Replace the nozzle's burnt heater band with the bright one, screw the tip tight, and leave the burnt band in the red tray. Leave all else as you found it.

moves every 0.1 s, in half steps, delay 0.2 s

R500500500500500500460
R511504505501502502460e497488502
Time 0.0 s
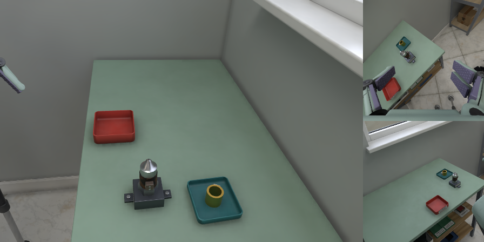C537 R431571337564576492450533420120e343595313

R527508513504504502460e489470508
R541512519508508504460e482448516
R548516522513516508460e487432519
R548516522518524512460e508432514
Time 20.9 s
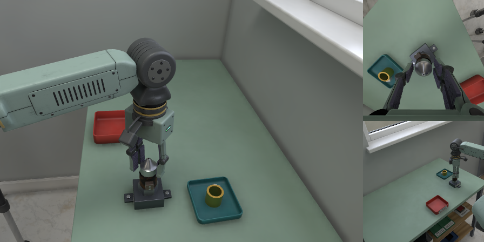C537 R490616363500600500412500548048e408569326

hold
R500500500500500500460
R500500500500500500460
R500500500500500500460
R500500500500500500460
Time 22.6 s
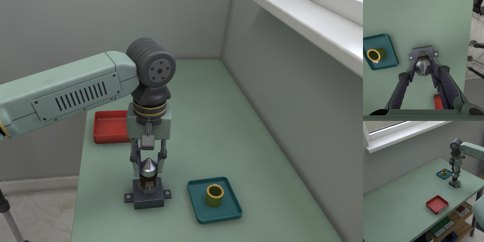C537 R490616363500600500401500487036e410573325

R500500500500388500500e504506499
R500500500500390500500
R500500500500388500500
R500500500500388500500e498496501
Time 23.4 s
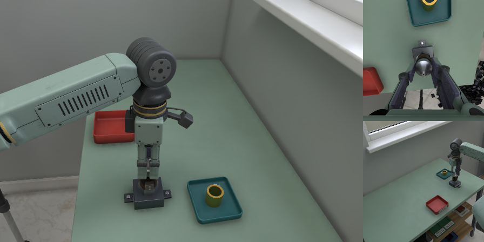C537 R490616363500600500526501403036e412578325

R500500500500390500500e503502500
R500500500500388500500e496492501
R500500500500390500500
R500500500500390500500e502508499
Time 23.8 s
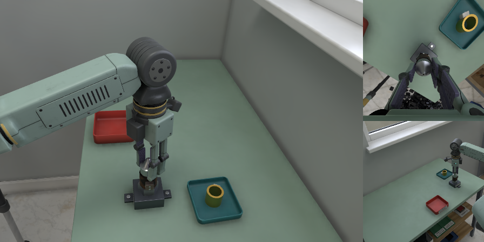C537 R490616363500600500582500443036e412578324

R500500500500388500500e498496501
R500500500500388500500
R500500500500390500500e500508497
R500500500500390500500e498494501
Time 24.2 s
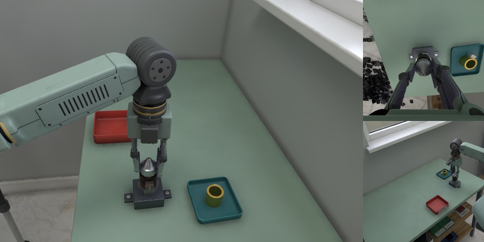C537 R490616363500600500596500529036e411578325

R500500500500390500500
R500502500500388500500e502506499
R500502500500388500500e498494501
R500502500500390500500
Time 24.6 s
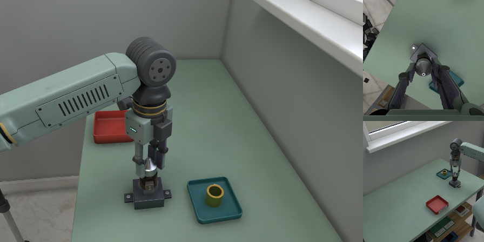C537 R490616363500600500555500584036e411578325

R500500500500406500500
R500500500500434500500e504510499
R500500500500460500500
R500500500500484500500
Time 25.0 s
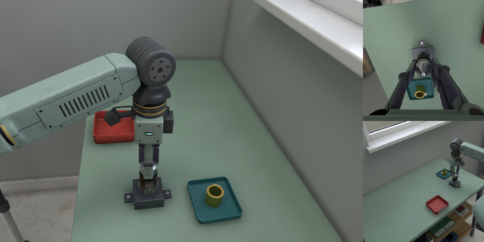C537 R490616363500600500487500599036e412579324

hold
hold
R500500500500500500511
hold
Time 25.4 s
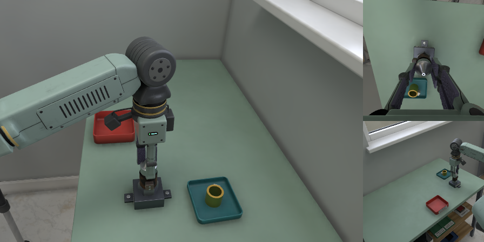C537 R490616363500600500475500597036e412580324

hold
hold
R500500500500502500500
R500500500500516500500
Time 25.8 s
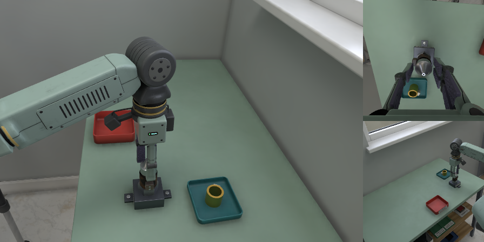C537 R490616363500600500475500597048e412580324

R500500500500534500500
R500500500500564500500
R500500500500592500500
R500500500500608500500
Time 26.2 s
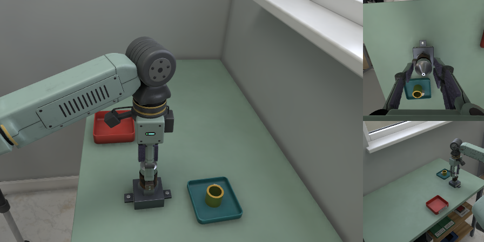C537 R490616363500600500491500600048e412579324

R500500500500610500500
R499500498500610500500e487468507
R500500500500608500500
R500500500500606500500
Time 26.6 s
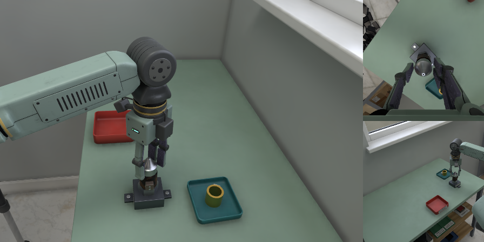C537 R490616363500600500563500578048e410574325

R500500500502610499500e496492501
R500500500500610497500
R500500500500610500500e496494501
R500500500500606500500e503502500
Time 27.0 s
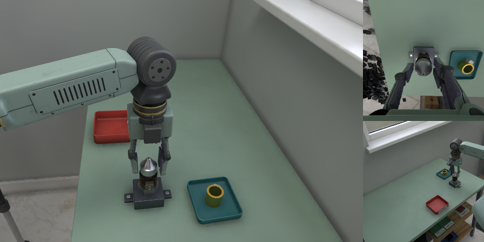C537 R490616363500600500600500501048e408569327

R500500500500606500500
R500500500500608500500e502506499
R500498500500610500500
R500502500500610500500e502508496
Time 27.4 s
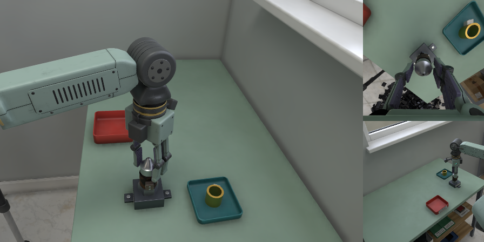C537 R490616363500600500579500439048e408568327

R500500500500610500500e500504497
R500500500500610500500e500500500
R500500500500610500500e499504498
R500500500500610500500
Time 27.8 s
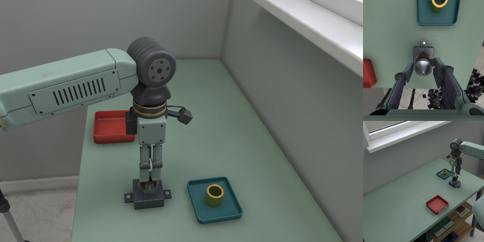C537 R490616363500600500513500401048e408569327

R500500500500608500500e500500500
R500498500500610500500e500500500
R500500500500610500500e500498500
R500502500500608500500e502502499
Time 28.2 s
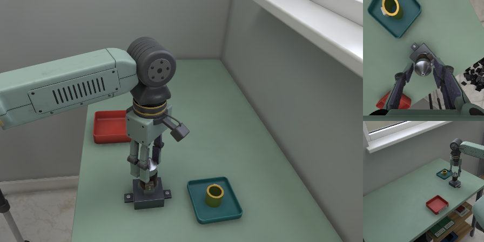C537 R490616363500600500439500421048e408568327

R500500500500608500500
R500500500500610500500e502506499
R500498500500610500500e500502500
R500502500500608500500
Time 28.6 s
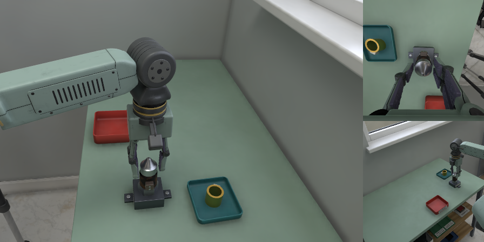C537 R490616363500600500401500488048e408568327

R500500500498606501500
R500500500500582500500e494478509
R500500500500552500500e500500500
R500500500500526500500
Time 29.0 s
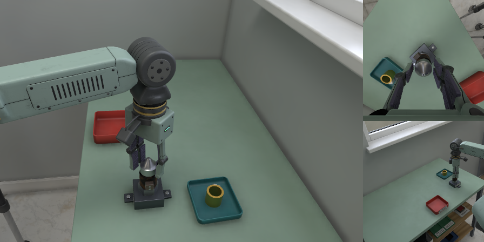C537 R490616363500600500419500559048e407566328

hold
hold
hold
R502500499500500500460
